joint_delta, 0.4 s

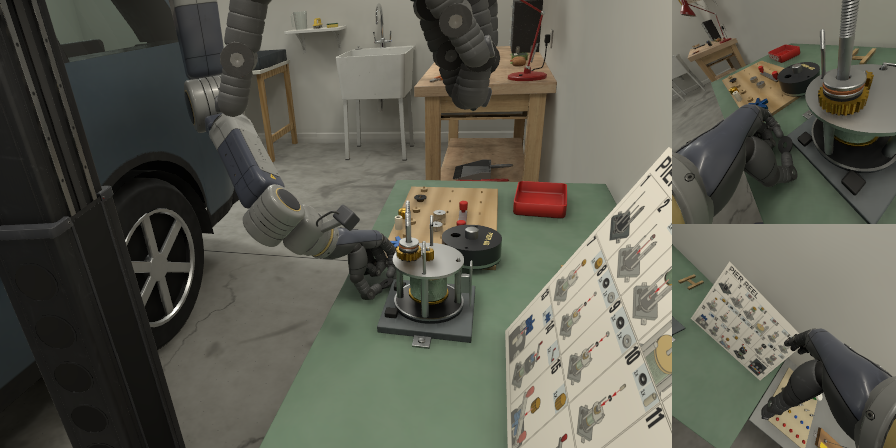R joints 92 49 -53 120 60 -100 1, 369 -393 1248, 0 0 -100, 100 0 0, 96, tips 15 -12 123, 21 106 124, 4 106 125, -13 107 122, -28 104 102. L joints -33 4 -27 59 -50 -76 144, 379 47 850, 40 -9 -91, -52 -84 -14, 14, tips 17 -26 106, 17 -67 108, 6 -43 74, -10 -40 66, -22 -39 60. Torso joints 817. Base. Camera 389 -649 1288, -11 90 -42, 99 8 -8

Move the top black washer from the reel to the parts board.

L500500500499500500501496t500499499i500503499m500500500r500500500l501500499 B500500500
